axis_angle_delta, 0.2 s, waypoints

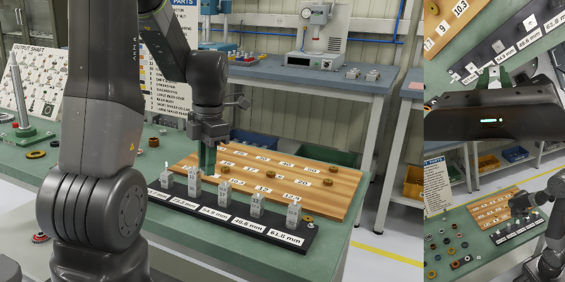R 396 11 108, 0 1 -100, -51 -86 -1, 23. Base. Camera -254 -365 468, 81 45 -37, 50 -87 2

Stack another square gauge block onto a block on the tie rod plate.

position: 1.0 -9.8 1.0; rotation: -0.03 -0.01 1.00 15.1; gripper: 0.0
base: 0.0 0.0 -0.1
